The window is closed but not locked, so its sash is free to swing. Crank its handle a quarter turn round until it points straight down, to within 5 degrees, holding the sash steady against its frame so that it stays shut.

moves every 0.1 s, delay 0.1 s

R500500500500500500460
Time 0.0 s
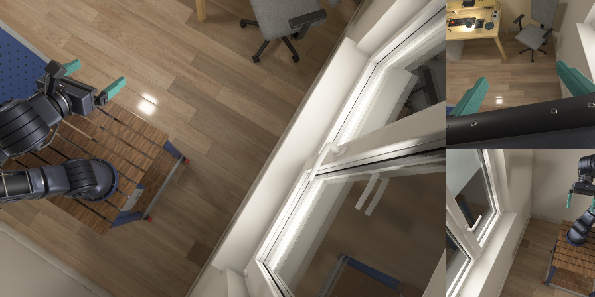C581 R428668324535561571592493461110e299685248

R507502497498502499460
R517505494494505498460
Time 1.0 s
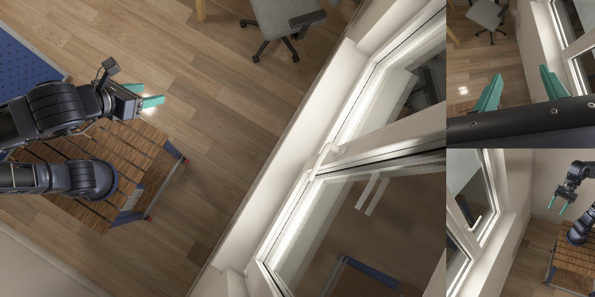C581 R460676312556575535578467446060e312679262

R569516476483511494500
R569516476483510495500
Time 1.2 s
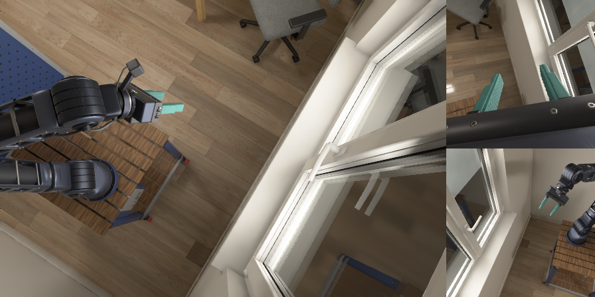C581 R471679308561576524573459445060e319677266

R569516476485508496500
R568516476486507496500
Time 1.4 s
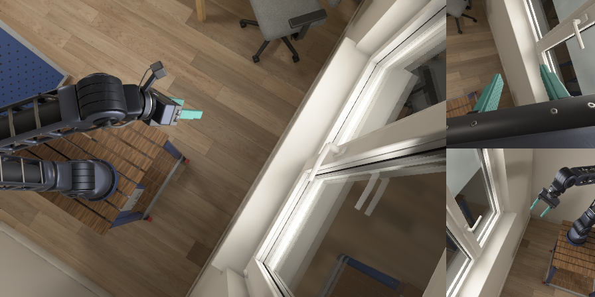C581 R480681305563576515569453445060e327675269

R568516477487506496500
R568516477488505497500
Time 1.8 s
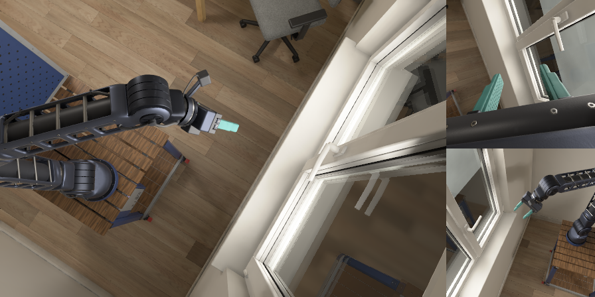C581 R503686297566575499564443449060e345673272

R567515479491501498500
R567515479492501499500
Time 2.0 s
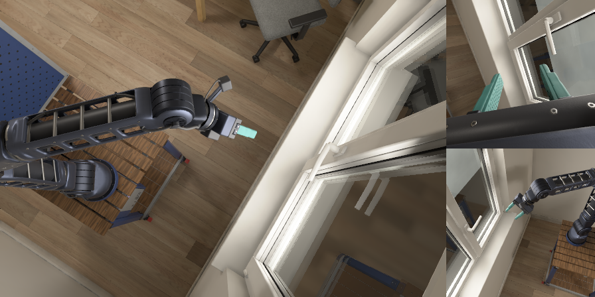C581 R517689292567574493562438452060e355673272

R567516479492500499500
R567516480493499499500
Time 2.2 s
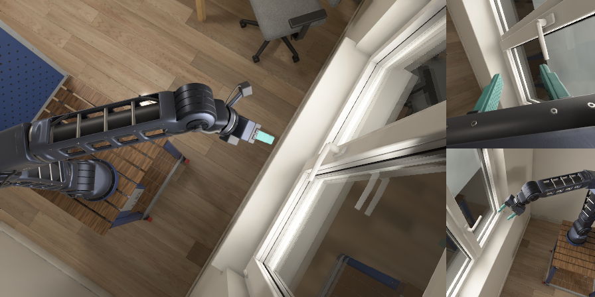C581 R528692289567573489562436455060e365674272

R562515482494498499500
R553513484496497500500
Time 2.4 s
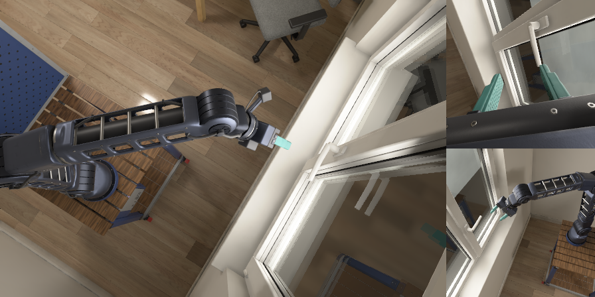C581 R539695286568572487562434458060e376675272

R537509489
R521505494
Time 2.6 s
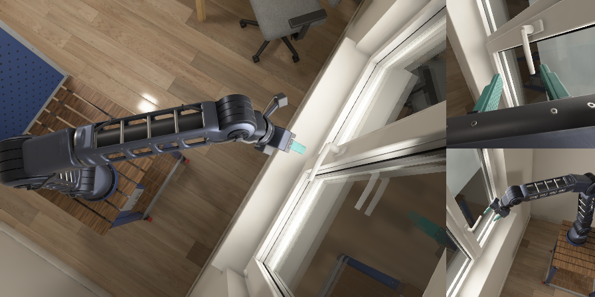C581 R548697283568572486563433460060e385677271

hold
hold
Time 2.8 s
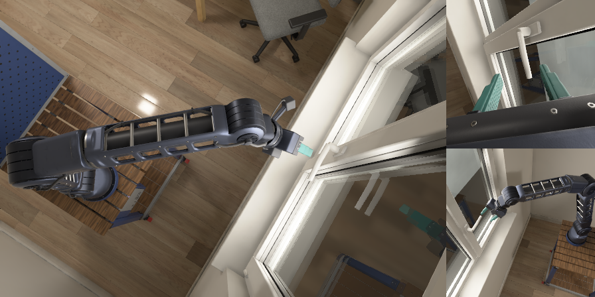C581 R551698282568572486563433461060e389678271

R500500500
hold
R501501498499501500490
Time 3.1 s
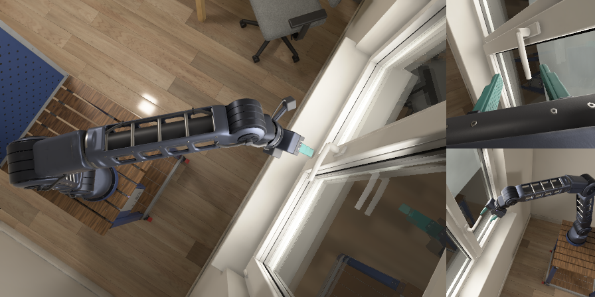C581 R551698282568572486563433461060e390678271

R506508492496503501500
R511517485493507502500e514504507
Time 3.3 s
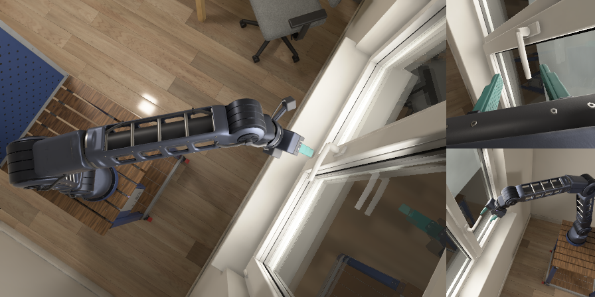C581 R551698282568572485563433461060e390678271

R517526477490510503500
R520530474488512504500
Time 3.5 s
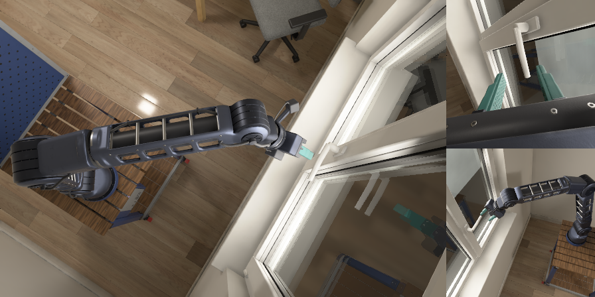C581 R553701279566572480562432461050e392679271

R521530474487513505500
R521530476487512505500
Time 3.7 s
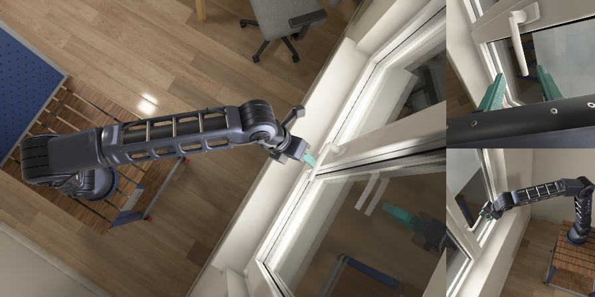C581 R556705275564572473562431462050e396680273

R521528479491509503500
R521527482
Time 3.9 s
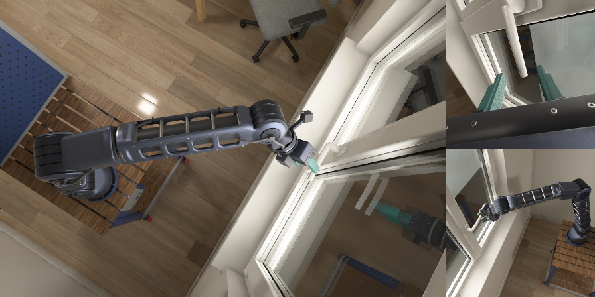C581 R560711270558572461561430462050e402682275

R518523485
R514518489
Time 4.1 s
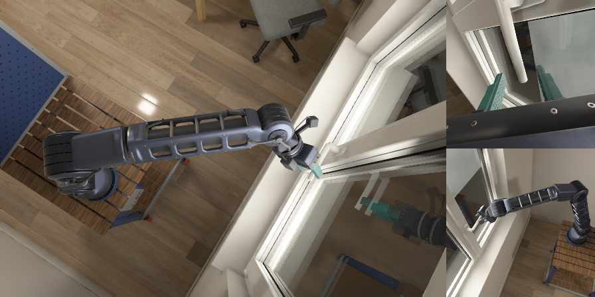C581 R564715267557571458560430462050e406684275

R509511493
R506507496
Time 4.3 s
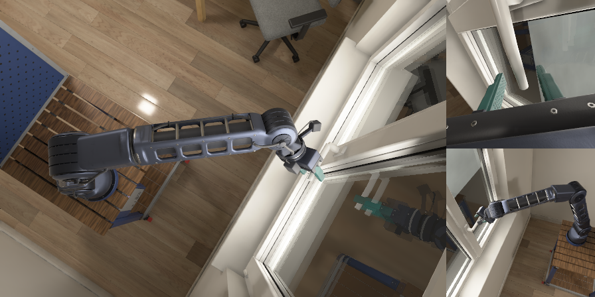C581 R566718266557571458560430462050e408685275

R503504498
hold
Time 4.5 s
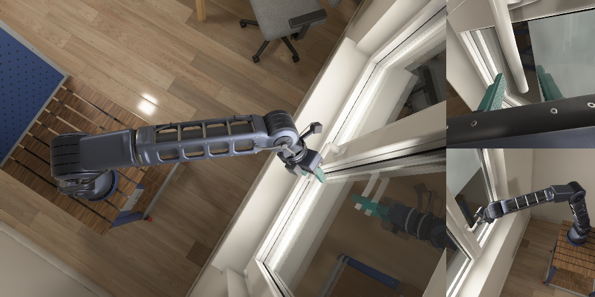C581 R567719265557571458560430462050e409686275

hold
R500500500500500500460
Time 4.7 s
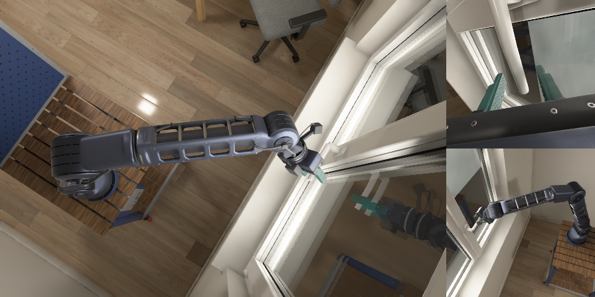C581 R567720265557571458560430462050e410686275

R501500500500500500460
R501500500500500500460
R501500500500500500460
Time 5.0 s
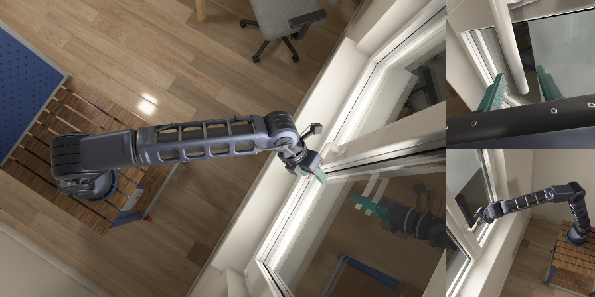C581 R567720265557571458560430462049e410686275

R500500500500500500473
hold
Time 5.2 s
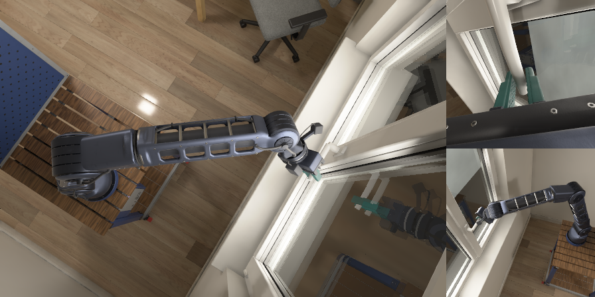C581 R567720265557571458560430463017e410686275

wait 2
R502504499501500499500
R504508498502500498500
R506515499507500496500
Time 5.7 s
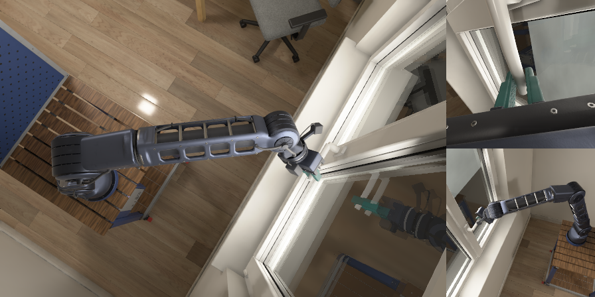C581 R567720265557571458560430463017e410686275

R507522500512500493500
R509529503518501491500
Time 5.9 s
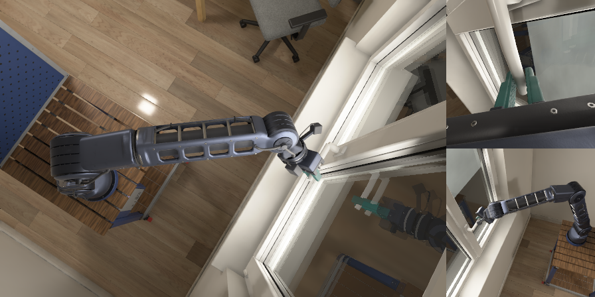C581 R567720265558570459559429463017e409686275

R510532505521501489500
R512533508523501488500
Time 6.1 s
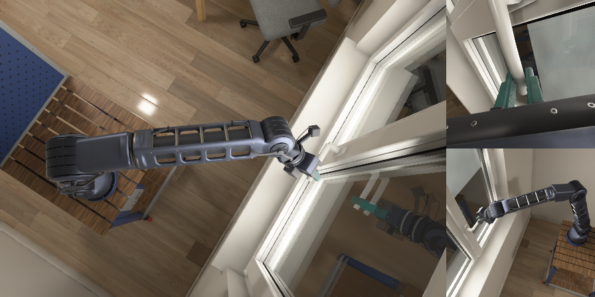C581 R568722265562570465556429457017e407685273

R513533510523500488500
R514532512524500488500
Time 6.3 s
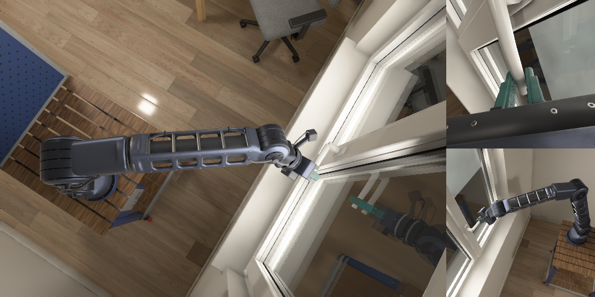C581 R568726266567569473550431448017e404684272

R515530514523500488500
R517528516523500487500
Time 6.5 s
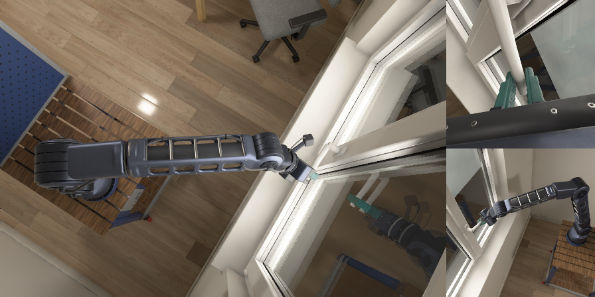C581 R569729267572567482545434440017e402683270

R518527518523500487500
R519525519523500488500
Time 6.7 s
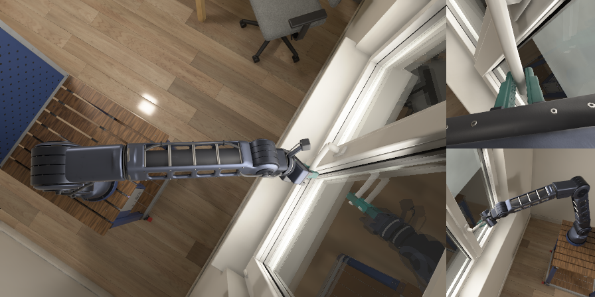C581 R570732269577562490540439432017e401682269

R520523521523500488500
R521520522523500488500
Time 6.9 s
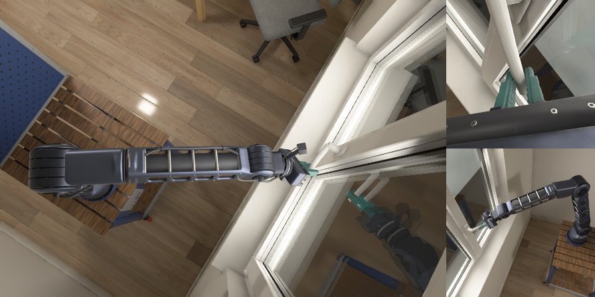C581 R572735272582557498536445424017e400682267

R521518524523500488500
R522515525523499487500
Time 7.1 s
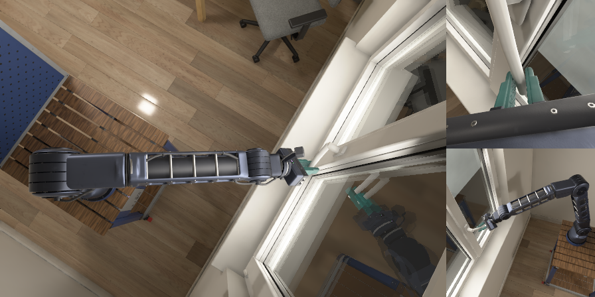C581 R573738274586550504532453418017e401682264

R522513525522499487500
R523510526522499487500
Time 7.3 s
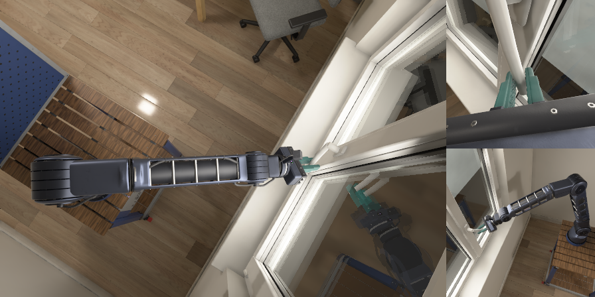C581 R575740277590543510528462412017e402683260

R523508526522499487500
R523505526522499487500
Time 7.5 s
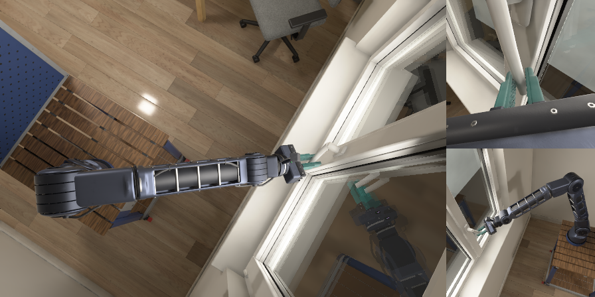C581 R577741280593534515526471408017e404685253

R523503526521499487500e535527455
R522500525520499488500e536530457
